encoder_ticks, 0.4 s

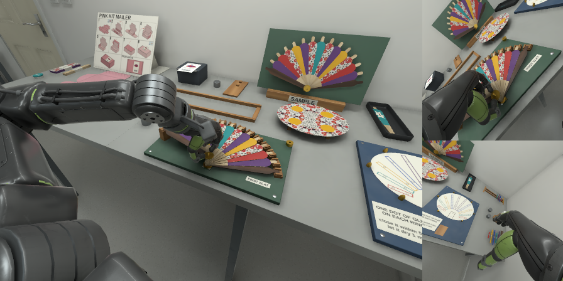R joints 143 63 -97 85 97 -98 22, 439 -385 1163, 0 0 -100, 100 0 0, 96, tips 15 -12 123, 21 106 124, 4 106 125, -13 107 122, -28 104 102. L joints 129 80 -113 139 76 -73 55, 372 263 909, 1 1 -100, -99 12 0, 10, tips 17 -29 107, 18 -63 108, 7 -44 65, -10 -41 58, -22 -41 52. Torso joints 273. Base. Head 35 40. Camera 90 49 1252, 63 44 -64, 58 -82 0
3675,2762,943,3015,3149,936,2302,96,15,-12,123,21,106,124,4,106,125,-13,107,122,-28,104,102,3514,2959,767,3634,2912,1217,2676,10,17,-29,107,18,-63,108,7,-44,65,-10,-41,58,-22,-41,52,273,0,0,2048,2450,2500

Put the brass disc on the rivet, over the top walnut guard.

3674,2762,943,3015,3149,936,2302,96,15,-12,123,21,106,124,4,106,125,-13,107,122,-28,104,102,3504,2958,763,3637,2899,1223,2682,6,17,-31,106,18,-60,106,7,-44,66,-10,-42,58,-22,-41,53,273,0,0,2048,2450,2500
